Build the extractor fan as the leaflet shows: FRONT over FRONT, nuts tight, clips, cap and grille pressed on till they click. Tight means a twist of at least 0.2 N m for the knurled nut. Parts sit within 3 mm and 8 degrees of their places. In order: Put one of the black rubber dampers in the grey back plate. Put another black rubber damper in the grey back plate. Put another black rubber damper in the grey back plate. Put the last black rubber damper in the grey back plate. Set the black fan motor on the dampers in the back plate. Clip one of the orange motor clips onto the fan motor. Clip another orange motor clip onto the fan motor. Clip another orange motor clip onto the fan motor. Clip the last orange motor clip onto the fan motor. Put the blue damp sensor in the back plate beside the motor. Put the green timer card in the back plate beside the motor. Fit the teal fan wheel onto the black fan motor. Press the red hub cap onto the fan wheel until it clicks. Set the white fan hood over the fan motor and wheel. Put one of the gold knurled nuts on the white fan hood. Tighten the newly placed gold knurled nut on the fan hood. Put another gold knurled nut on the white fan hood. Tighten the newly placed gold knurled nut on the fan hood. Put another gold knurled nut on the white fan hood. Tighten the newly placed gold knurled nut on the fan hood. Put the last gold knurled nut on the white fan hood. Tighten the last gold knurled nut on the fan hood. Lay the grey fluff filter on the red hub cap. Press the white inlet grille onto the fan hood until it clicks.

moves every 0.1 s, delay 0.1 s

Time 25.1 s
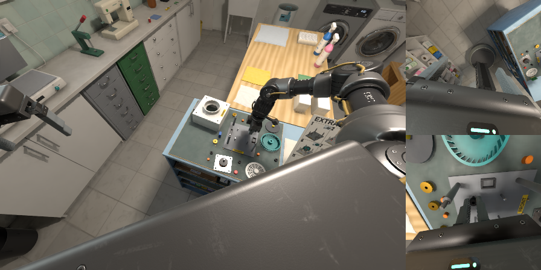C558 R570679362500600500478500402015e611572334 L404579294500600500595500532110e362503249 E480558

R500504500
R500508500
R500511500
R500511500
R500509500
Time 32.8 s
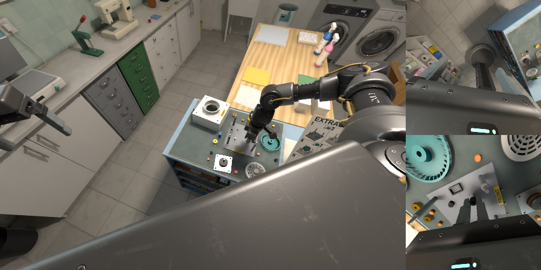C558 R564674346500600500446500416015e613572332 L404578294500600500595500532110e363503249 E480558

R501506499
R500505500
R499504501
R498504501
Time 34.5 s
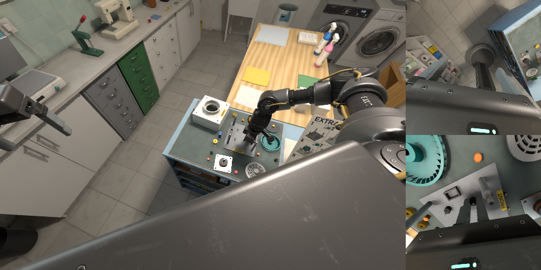C558 R564682345500600500446500416015e612576332 L404579294500600500595500532110e363503249 E480558

hold
hold
R500501500500500500516
hold
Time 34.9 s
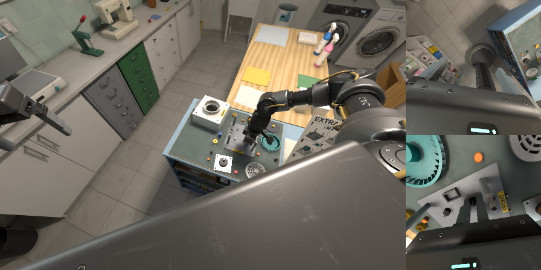C558 R564683346500600500446500416015e611577333 L404578294500600500595500532110e363503249 E480558

hold
hold
R500498500
R500492500
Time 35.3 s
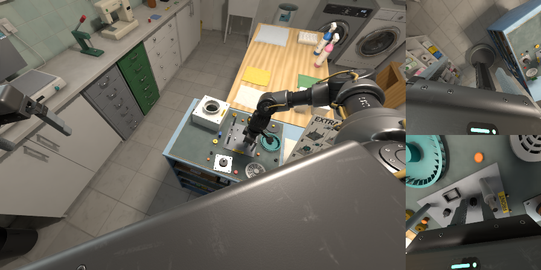C558 R564684345500600500446500416031e611577332 L404578294500600500595500532110e362503249 E480558

R499484500500499500500
R496474499500494500500e502482504
R492466497499488500500e500478506
R486458496500480500500
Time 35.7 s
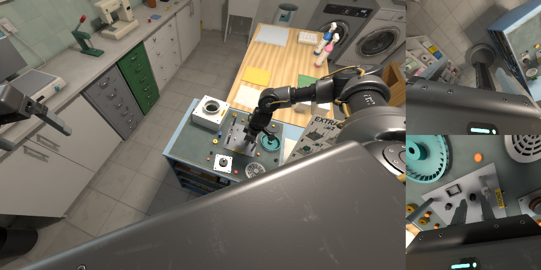C558 R563677345500600500450500414031e612574333 L404578294500600500595500532110e362503249 E480558

R481454495500473500500
R475458494500464500500
R471465493499458499500
R468476492499453499500
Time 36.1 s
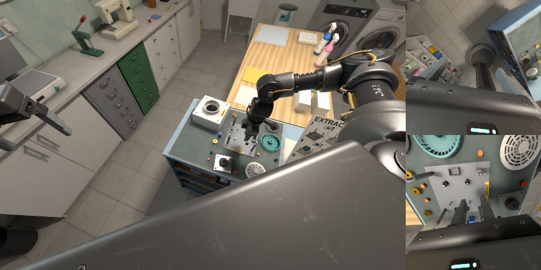C558 R555661344499600500485500401031e611565336 L404579294500600500595500532110e362503249 E480558

R468484492500452500500e469489517
R469493492500453500500e471495515
R469497492500454500500e468499514
R469502492500453500500e465502513
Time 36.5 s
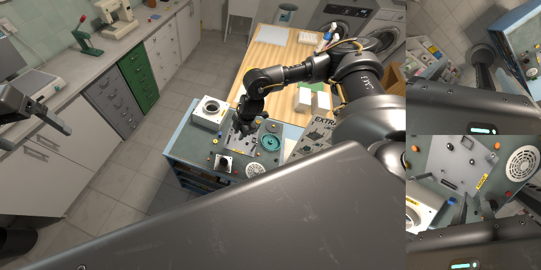C558 R544655341500600500546500411031e600561342 L404578294500600500595500532110e363503249 E480558

R469507492500453500500
R468513492500453500500
R468518491500454500500
R469524492500454500500
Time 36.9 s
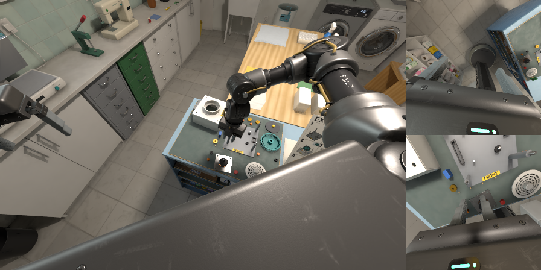C558 R532658338500600500588500453031e587563347 L404578294500600500595500532110e363503249 E480558

R469529491500453500500
R471532492500455500500
R473533492500459501500e466519500
R478530494500466501500e472516499
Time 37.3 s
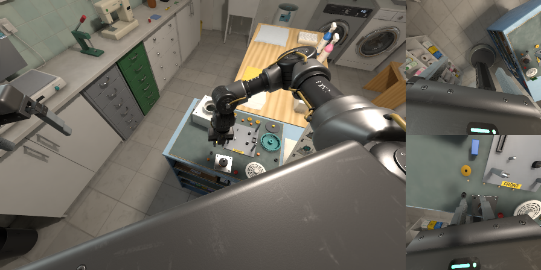C558 R520669335501600500599499511031e573571349 L404578294500600500595500532110e363503249 E480558

R482525496500473501500e477514498
R488518497500481500500
R493512498500488500500
R497506499
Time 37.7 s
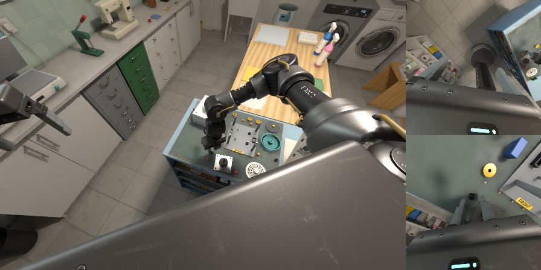C558 R514678333501600499590500543031e564576348 L404578294500600500595500532110e363503249 E480558

R499504499
hold
hold
hold
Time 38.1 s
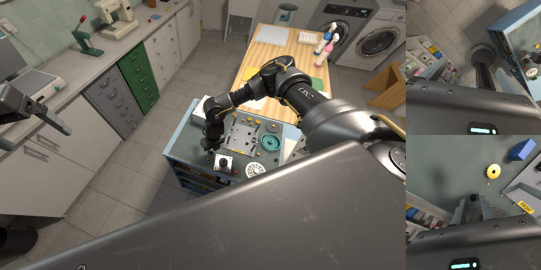C558 R513680333501600500589500545031e562577348 L404578294500600500595500532110e363503249 E480558

R499501499
R499502498500500501500
R499504498
R500506499
R500508499
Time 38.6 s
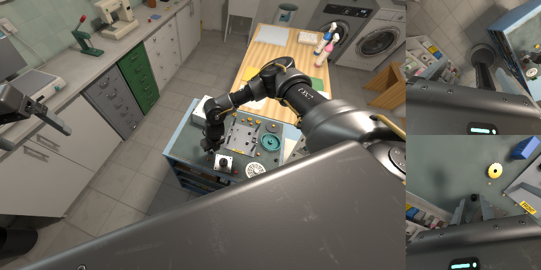C558 R513681333500600499589501545031e563578348 L404578294500600500595500532110e363503249 E480558

R500510499
R500510500
R501508500
R500504500501500500500
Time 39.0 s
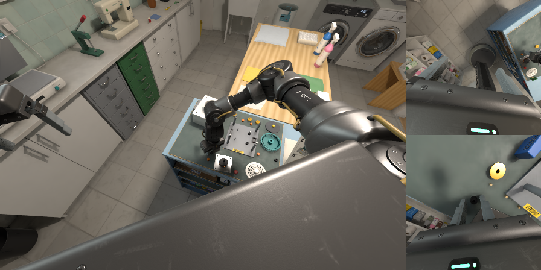C558 R513684333500600499589500545031e562581347 L404578294500600500595500532110e363503249 E480558

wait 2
R500500500
hold
R500500500500500500470
hold
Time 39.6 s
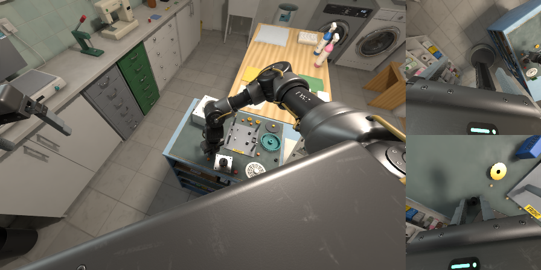C558 R513685333500600500589500545031e562581347 L404578294500600500595500532110e363503249 E480558

hold
hold
hold
hold
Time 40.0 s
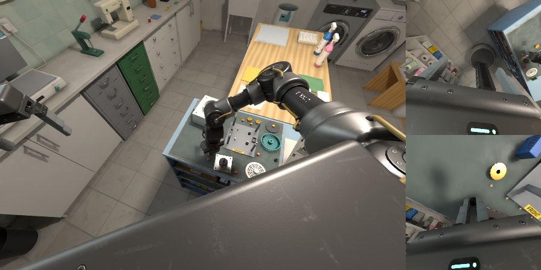C558 R513685333500600500589500545015e562581347 L404578294500600500595500532110e363503249 E480558

R502496501500498500500
R506490503500496500500
R511480506500492500500
R516470509500489500500
R521460512500485500500
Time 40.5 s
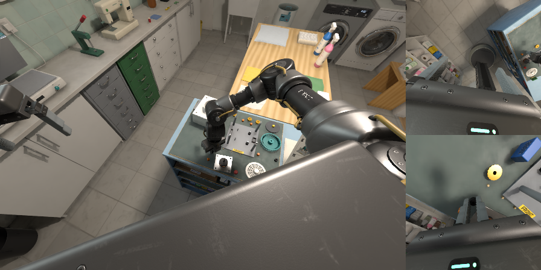C558 R515681333500600500587500550015e564579348 L404578294500600500595500532110e363503249 E480558

R527452516500481500500
R529452517499479500500
R531456518499478500500
R530466517500478499500e532466497
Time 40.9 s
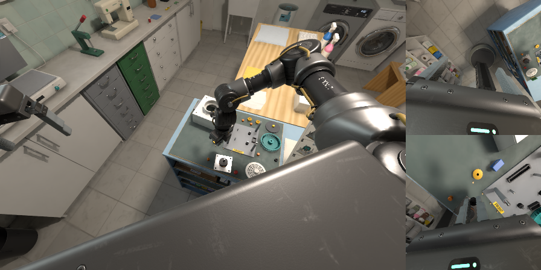C558 R524665339499600501573500568015e576565349 L404578294500600500595500532110e363503249 E480558

R530476517500478499500
R530485518500478500500
R531493518500478500500
R529501517500479500500
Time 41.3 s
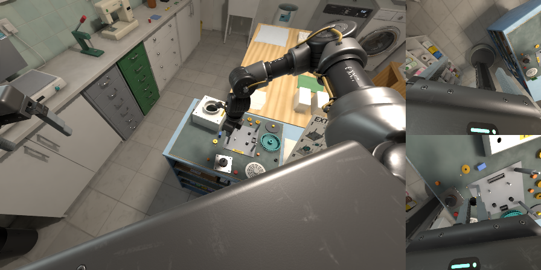C558 R535655345500600500551500586015e588555347 L404579294500600500595500532110e363504249 E480558

R525510514500482500500
R520519512500486500500
R514528508500489500500
R509533505500493500500
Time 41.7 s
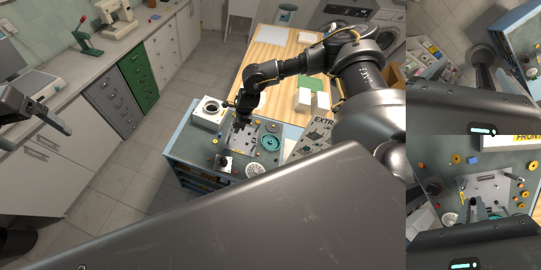C558 R545658351499600500528501596015e596555344 L404579294500600500595500532110e362504249 E480558

R504535503
R501532501501499500500
R500526500e493515501
R500517499e494509501
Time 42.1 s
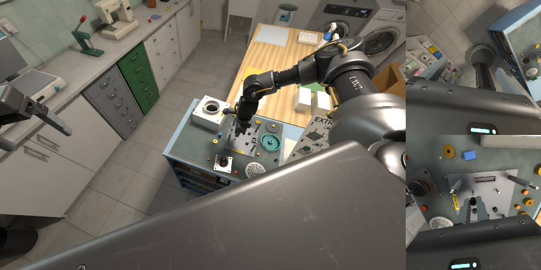C558 R547670352499600499522501597015e596563344 L404579294500600500595500532110e362504249 E480558

R500508499
hold
hold
hold
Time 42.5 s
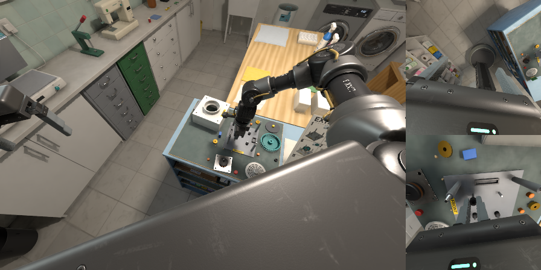C558 R548675352500600500522500598015e594566344 L404579294500600500595500532110e363503249 E480558

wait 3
R499502500
R499504500
R499506500
R500505500
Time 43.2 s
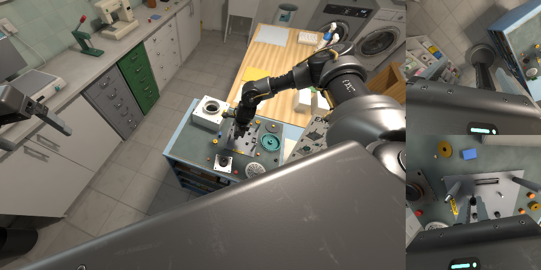C558 R547675352499600500522500598015e594566344 L404579294500600500595500532110e362504249 E480558

R501505500
R501504500
R501503499
R500503499
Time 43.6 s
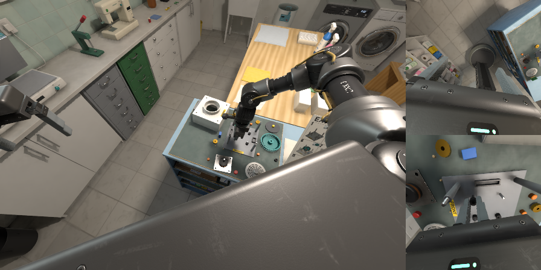C558 R548677352500600500522500598015e594567344 L404579294500600500595500532110e362504249 E480558

R500504500
hold
hold
R500500500
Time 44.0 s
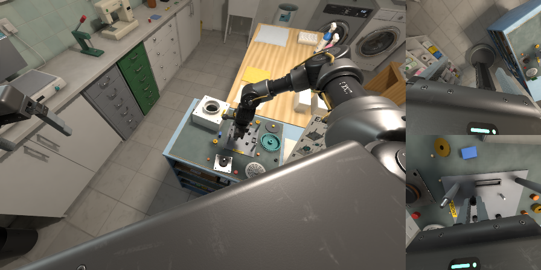C558 R548678352500600500522500598015e593568344 L404579294500600500595500532110e362504249 E480558

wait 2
R500504500
R500508500
R500512500
R500512500
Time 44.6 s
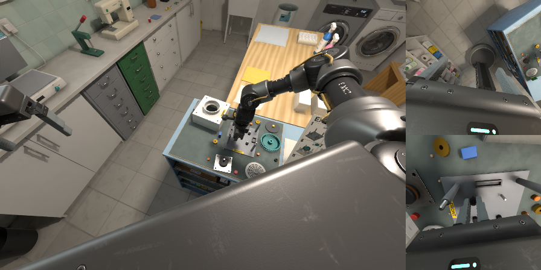C558 R547680352499600500522500598015e593569344 L404579294500600500595500532110e363504249 E480558

R500509500
R500506500
hold
hold
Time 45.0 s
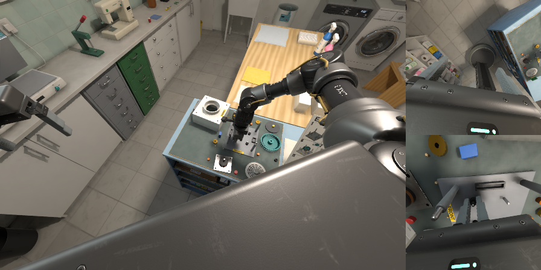C558 R547683352500600500522500598015e592572344 L404579294500600500595500532110e362504249 E480558

hold
hold
R500501500499500500516
hold
hold
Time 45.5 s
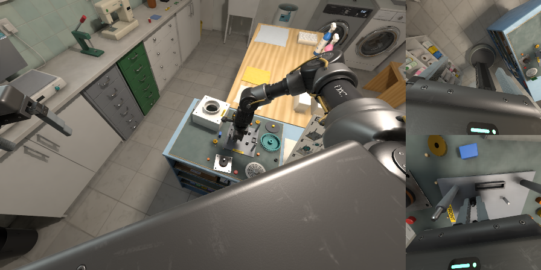C558 R547683352500600500522500598016e592572344 L404579294500600500595500532110e363504249 E480558

hold
R500499499
R500493499
R501485499
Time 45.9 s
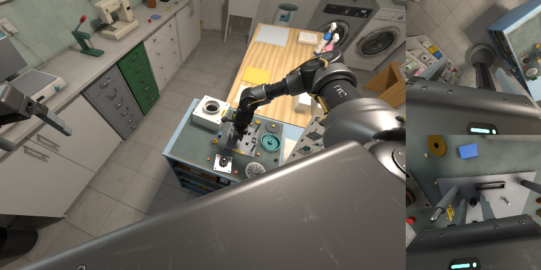C558 R547683352500600500522501598031e592572344 L404579294500600500595500532110e362503249 E480558

R505474498
R511465494500500499500
R519457489500500498500
R525454485499500497500e524467493
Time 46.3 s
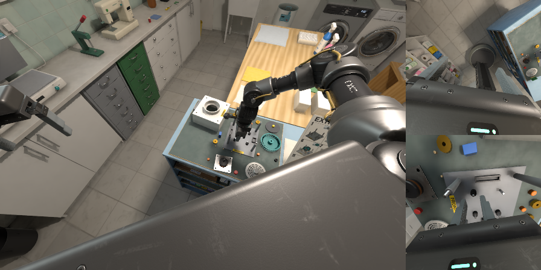C558 R550673350500600500522500598031e596566343 L404579294500600500595500532110e363503249 E480558

R533457481499500496500
R539465478499500495500
R542475475498500494500
R543484475498500494500
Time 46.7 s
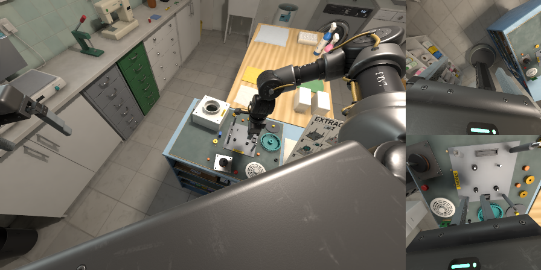C558 R562658343505600499522500598031e607555339 L404579294500600500595500532110e363503249 E480558

R543494475498500494500
R543503475499500495500
R542512474499500495500
R542521474498500495500e527517477
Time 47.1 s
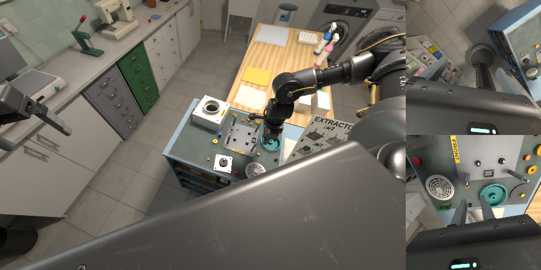C558 R578656333512599498522500598031e619553331 L404578294500600500595500532110e363503249 E480558

R540530476498500495500e522524478
R537537479499500495500e518527480
R531540482500500496500
R524537486500500497500
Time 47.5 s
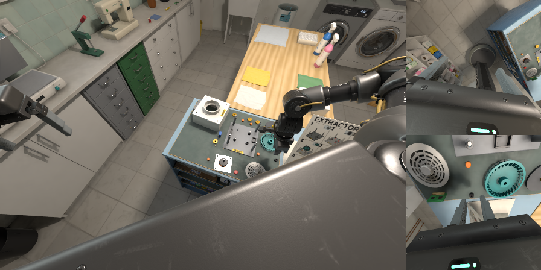C558 R592668324518598495522500598031e627561323 L404578294500600500595500532110e362503249 E480558

R516528491
R509519494500500499500
R504511497e502508496
R502506499e502508495
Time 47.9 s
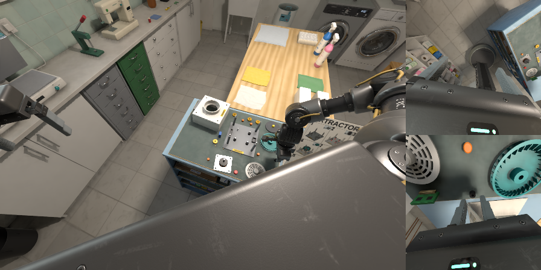C558 R598678321520598495522500598031e629567320 L404578294500600500595500532110e362503249 E480558

R501503499
hold
hold
hold
R500503499
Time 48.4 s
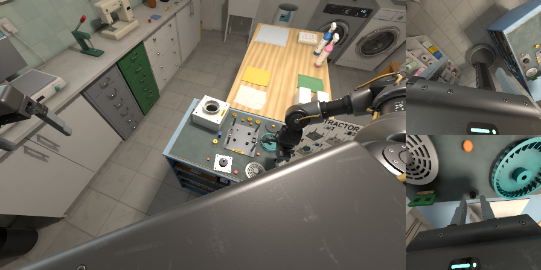C558 R598679321520598495522500598031e629569319 L404579294500600500595500532110e362503249 E480558

R501507499
R502511499
R501511499
R500510500
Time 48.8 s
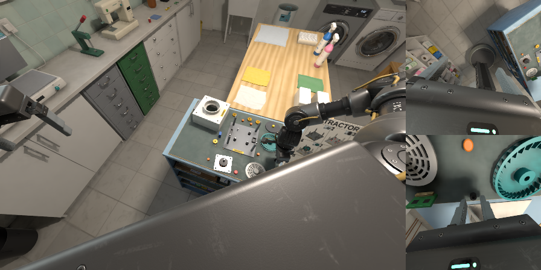C558 R599681320520598495522500598031e629570319 L404579294500600500595500532110e363503249 E480558

R500508500
hold
R499502500
hold
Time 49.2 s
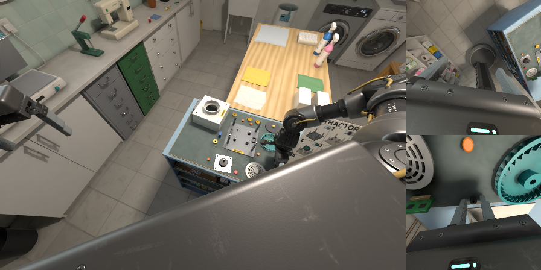C558 R599685320520598495522500598031e628572320 L404579294500600500595500532110e362503249 E480558

hold
hold
R501500500500500500470
hold
hold
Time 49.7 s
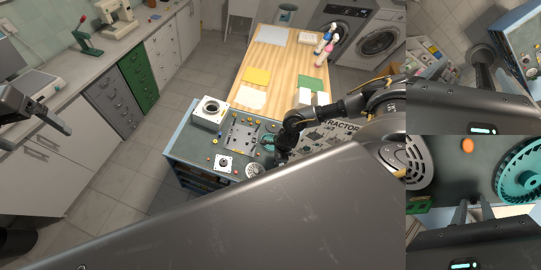C558 R599685320520598495522500598029e628572320 L404579294500600500595500532110e362503249 E480558

hold
hold
hold
R498496501500503500500
R496489503500509500500
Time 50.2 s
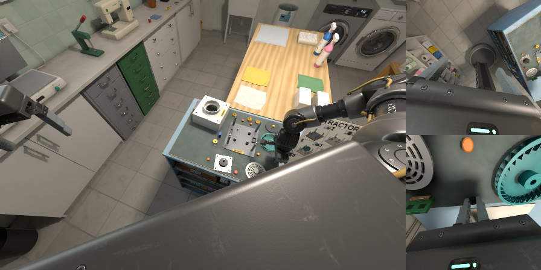C558 R599685320520598495522500598015e628572320 L404579294500600500595500532110e362503249 E480558

R492479507500516500500
R488470511500523500500
R483465515500531500500
R480463518499539499500
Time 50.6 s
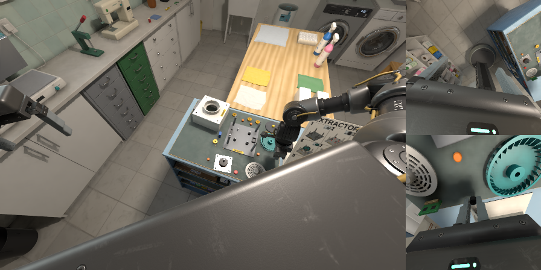C558 R596676323518598491544500590015e628569320 L404579294500600500595500532110e362503249 E480558

R478466521499544499500
R477473522499545499500e492486511
R476483522500545500500
R476492523500546500500
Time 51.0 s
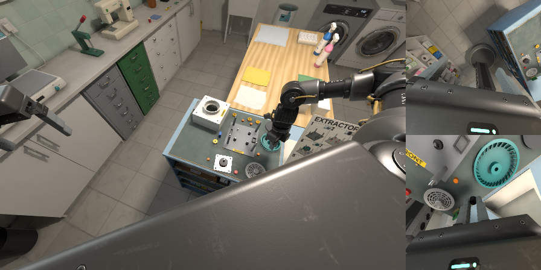C558 R588665331511598482585500553015e626564323 L404579294500600500595500532110e363503249 E480558

R476498523500546500500
R476500523500545500500
R476501523500545500500
R475500524501546500500
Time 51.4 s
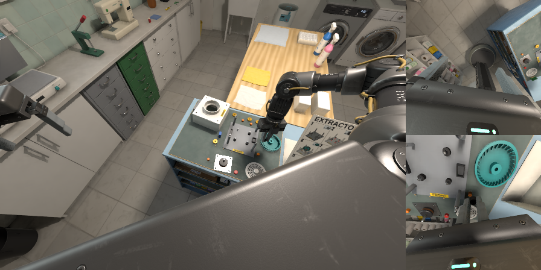C558 R579664340500598479600500496015e623564327 L404579294500600500595500532110e362503249 E480558

R476500524501546500500e494502505
R476500524501546500500
R477501525500546500500
R477503525500545500500
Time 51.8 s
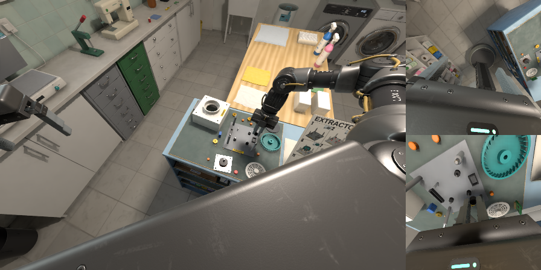C558 R570663349488598483580500440015e620565329 L404578294500600500595500532110e363503249 E480558

R477507525500545500500
R477510525501546500500
R479513525501544500500
R480515524501542500500
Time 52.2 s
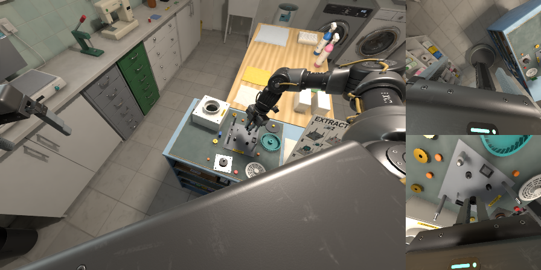C558 R561666359481598493533500406015e617569330 L404578294500600500595500532110e363503249 E480558

R483516520500536500500
R486515516500530500500e488511505
R490512512500522500500
R494509508500515500500
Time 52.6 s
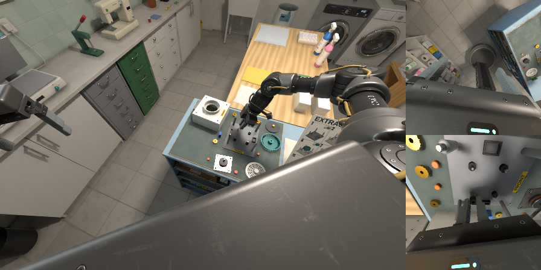C558 R555672367480598502488499401015e613574332 L404578294500600500595500532110e363503249 E480558

R496505505501508500500
R498502502501504500500
hold
hold
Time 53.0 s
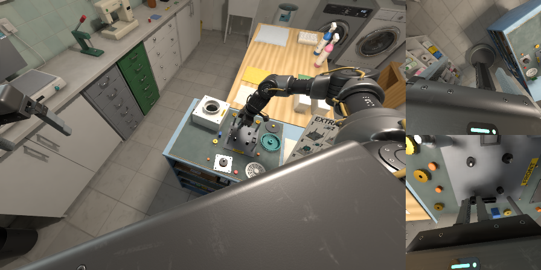C558 R554674368480598505478500403015e611576333 L404578294500600500595500532110e363503249 E480558

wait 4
R500502499
R500504498
R499506498
R499505499
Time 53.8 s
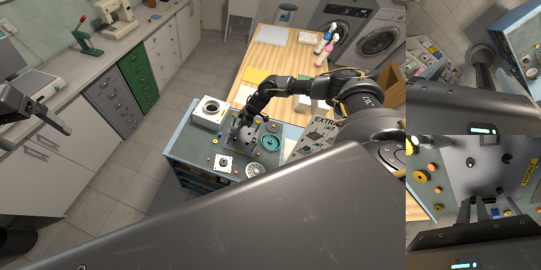C558 R554675368480598505478500403015e611577333 L404578294500600500595500532110e363503249 E480558

R499505500
R499504501
R499503501
R499503500
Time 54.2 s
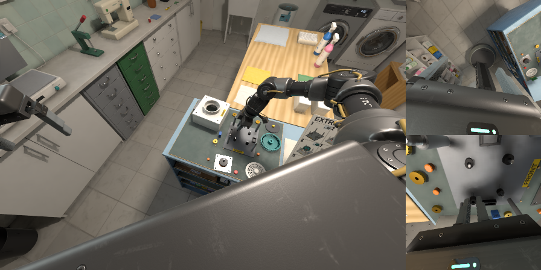C558 R554676368480598505478500403015e610578333 L404578294500600500595500532110e363503249 E480558

R500504500
R501504500
hold
hold
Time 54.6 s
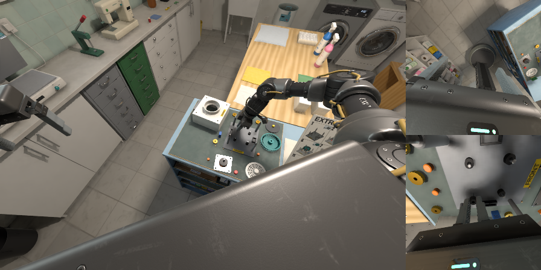C558 R554678368480598505478500403015e610578333 L404578294500600500595500532110e363503249 E480558

hold
R500504499
R500508500
R500512500
